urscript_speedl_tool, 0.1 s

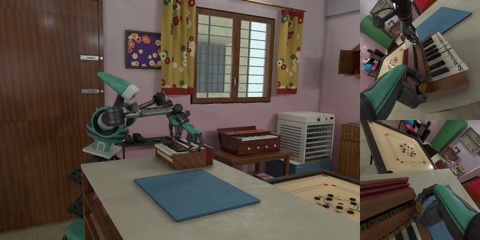R 82 351 1514, -2 100 0, 89 2 -46, 30, tips 16 24 124, 24 70 126, 6 70 125, -10 40 61, -21 39 56. L -28 348 1760, 0 100 0, -60 0 80, 31, tips 14 -24 124, 23 -70 125, 6 -70 125, -10 -41 60, -22 -40 56. Base. Camera 466, 0 13 99, 100 -2 0

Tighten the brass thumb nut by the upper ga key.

speedl(in_tool([-0.003, 0.000, 0.003, 0.00, -0.02, -1.87]), a=5) # right
rq_move(178) # right
set_thumb([0.000, 0.000, 0.000]) # right
set_index([0.000, 0.000, 0.000]) # right
set_middle([0.000, 0.000, 0.000]) # right
set_ring([0.000, 0.000, 0.000]) # right
set_little([0.000, 0.000, 0.000]) # right
speedl(in_tool([0.000, 0.000, 0.000, 0.00, -0.01, -1.81]), a=5) # left
rq_move(176) # left
set_thumb([0.000, 0.000, 0.000]) # left
set_index([0.000, 0.000, 0.000]) # left
set_middle([0.010, 0.013, 0.000]) # left
set_ring([0.000, 0.000, 0.000]) # left
set_little([0.000, 0.000, 0.000]) # left
set_base([0.000, 0.000, 0.00])
